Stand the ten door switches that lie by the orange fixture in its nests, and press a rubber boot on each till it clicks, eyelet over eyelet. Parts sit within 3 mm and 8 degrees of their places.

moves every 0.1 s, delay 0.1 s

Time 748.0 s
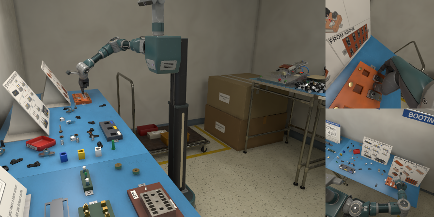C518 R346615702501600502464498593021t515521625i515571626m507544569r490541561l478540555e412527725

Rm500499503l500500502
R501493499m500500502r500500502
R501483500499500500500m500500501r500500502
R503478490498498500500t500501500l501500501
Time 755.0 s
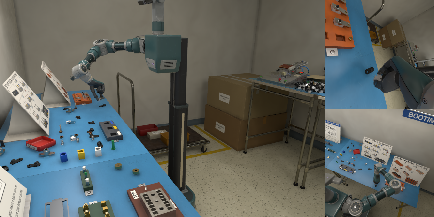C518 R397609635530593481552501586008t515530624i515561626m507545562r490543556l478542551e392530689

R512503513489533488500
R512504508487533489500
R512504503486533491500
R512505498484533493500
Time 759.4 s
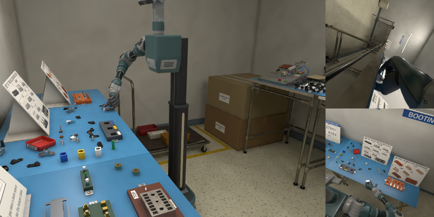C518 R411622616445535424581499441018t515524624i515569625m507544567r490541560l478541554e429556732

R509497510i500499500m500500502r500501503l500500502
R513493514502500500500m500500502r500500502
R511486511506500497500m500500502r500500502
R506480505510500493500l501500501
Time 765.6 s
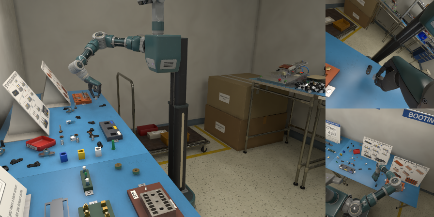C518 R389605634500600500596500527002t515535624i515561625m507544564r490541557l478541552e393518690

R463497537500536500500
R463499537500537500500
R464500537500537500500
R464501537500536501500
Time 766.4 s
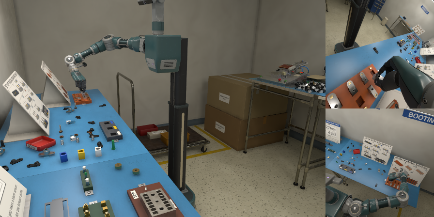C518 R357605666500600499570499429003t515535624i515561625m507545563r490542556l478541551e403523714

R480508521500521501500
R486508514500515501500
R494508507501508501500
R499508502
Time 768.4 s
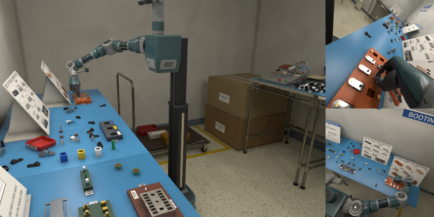C518 R346615676502600495541494409003t515535624i515561625m507545563r490542556l478541551e403531714

hold
hold
Rt501507498i501493498r500501500
Rt501500500i500499500r500500499
Rt500499500i500501500r500499500
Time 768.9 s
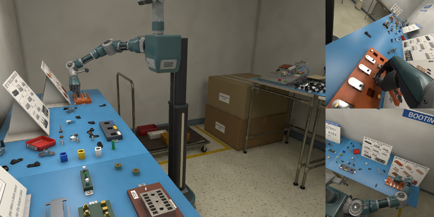C518 R346616676502600495541494409003t515535624i515561625m507545563r490542556l478541551e403531713

Rt500498500i500502500r500499500
Rt500498500i500502500
Rt500497500i500502500r500501500
Rt500489500i500508500m500500502r500499502l500500502
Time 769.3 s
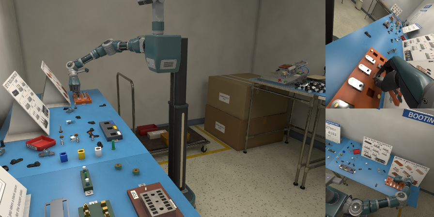C518 R346615676502600495541494409006t516533624i515564625m507545563r490541556l478541551e403531713

Rt500487500i500507500m500499507r500499506l500499503
Rt500487500m500498508r500499504l501498504
Rt499491500m499499507r500500503l501499505
R502494499502500501500m499500504r500500502l500500503
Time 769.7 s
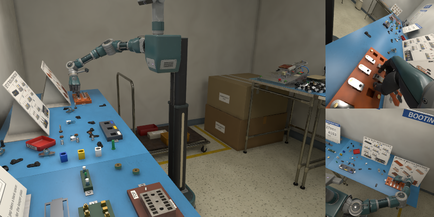C518 R346615676502600495541494409020t516522624i515571625m507543570r490540561l478540554e403531713

R502483499504501502500l500500503
R506475491505496502500t500503500r500500502
R513475479504489500500t500505500m500501501r500500502
R519479464502481498500r500500502l500500501
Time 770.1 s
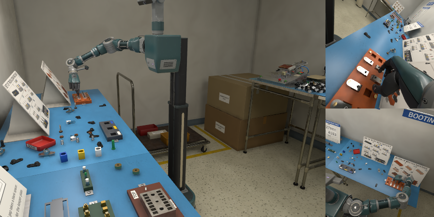C518 R347610676500600499542499409025t515518624i515571626m506543573r490540563l479539558e404527716

R523481453502476497500t500503500r500500502
R526482447503473497500e482488469
R527484445503471497500e481489463
R528487445503471497500e482491459
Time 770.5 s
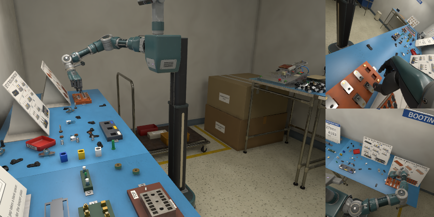C518 R355602658503600503569501427020t515522624i515572626m506544574r490540565l478539559e400522708

R529491445503471497500
R527496449503473498500
R523501455503476499500
R517502469502483499500
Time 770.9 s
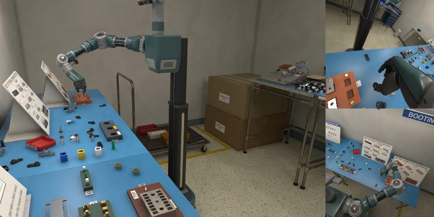C518 R366598636504600509592500462020t515522624i515572626m506544574r490540566l478539559e393519690

R509501485
R503500497500498500500
hold
hold
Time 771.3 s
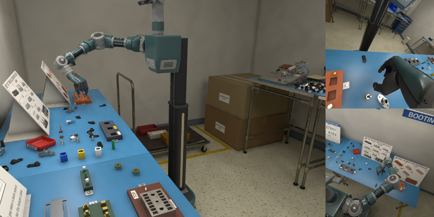C518 R371599627503599512597500477020t515523624i515572626m506544574r490540566l478539559e391519682

B503501500
B511504501
B522508501
B532511501
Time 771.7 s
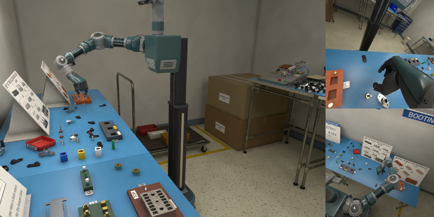C518 R370599627503599512597500477020t515523624i515572626m506544574r490540566l478539559e390519680

B539514501
B543515501
B542514501
B536512501
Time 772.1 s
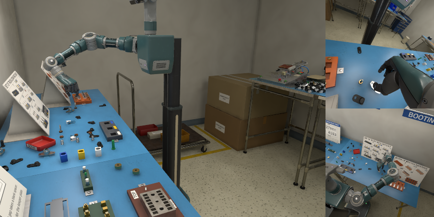C518 R357599615503599512597500477020t515523624i515572626m506544574r490540566l478539559e378519668

B527510501
B516506500
hold
hold
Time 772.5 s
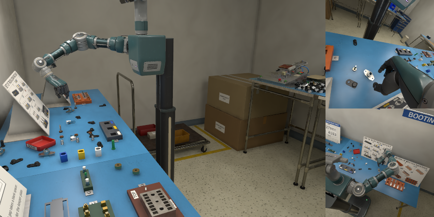C518 R348599605503599512597500477020t515523624i515572626m506544574r490540566l478539559e368519660

hold
hold
hold
hold
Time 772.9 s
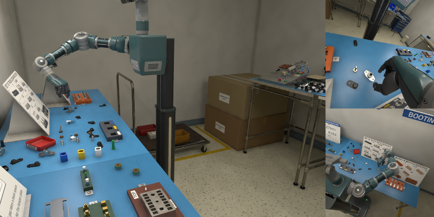C518 R349599607503599512597500477020t515523624i515572626m506544574r490540566l478539559e369519660

hold
hold
hold
hold
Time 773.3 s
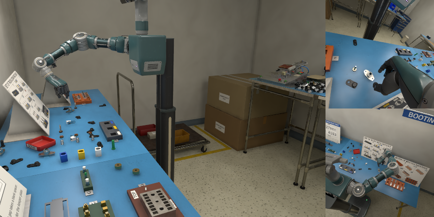C518 R348599606503599512597500477020t515523624i515572626m506544574r490540566l478539559e368519660

R511498481501490500500
R520498462503480500500
R529503445505472500500
R532508439505468500500
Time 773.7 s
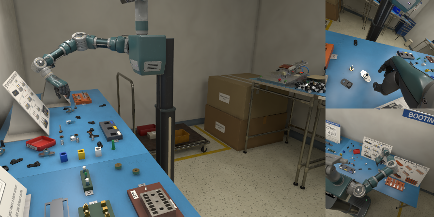C518 R352598599501599513600500491020t515523624i515572626m506544574r490540566l478539559e367519652

R534514437505466501500
R532517440504467502500
R529519447503471502500
R524519455503476502500
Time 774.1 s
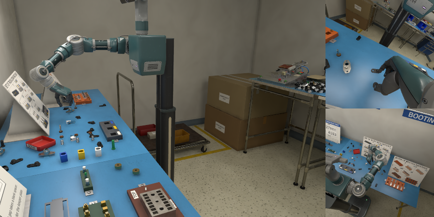C518 R364604573492598519593500537020t515523624i515572626m506544574r490540566l478539559e371524621

R518517467502482502500e521524457
R513514477501487501500e517522472
R506511489e510518486
R502508497500498501500e505512495
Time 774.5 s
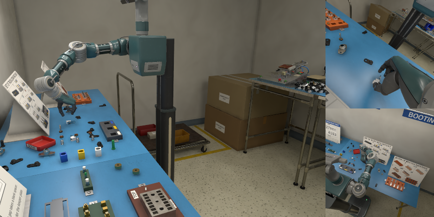C518 R372611558485597519579500562020t515523624i515572626m506544574r490540566l478539559e380533602

R501506501e501512500
hold
R501501500500500500500
hold
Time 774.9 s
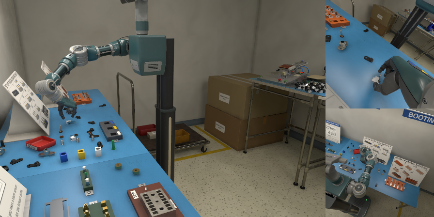C518 R373614557485597519578500563020t515523624i515572626m506544574r490540566l478539559e381537601

hold
hold
R502508501e502512500
R502516501499499500500e503520500
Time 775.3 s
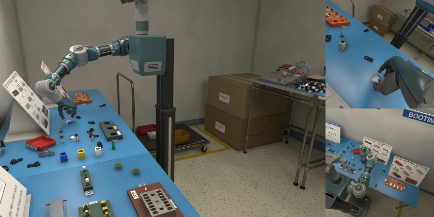C518 R372614557485597519578500563020t515523624i515572626m506544574r490540566l478539559e381537601

R502517501e504519499
R501511500500500500500e505513497
hold
hold
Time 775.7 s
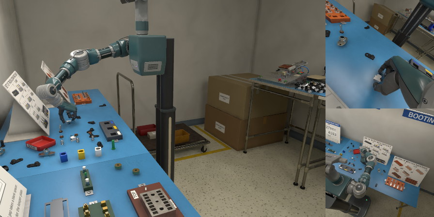C518 R373620557485597518577500564020t515523624i515572626m506544574r490540566l478539559e382543602

hold
R501500500
hold
Rt500502500i500497500
Rt500504500i500495500
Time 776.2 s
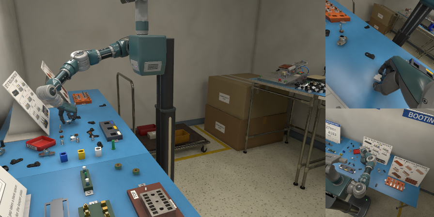C518 R373620557485597519577500564020t515523624i515571626m506544574r490540566l478539559e382544601

Ri500495500
Rt500504500i500495500
Rt500503500i500495500
Rt500503500i500495500
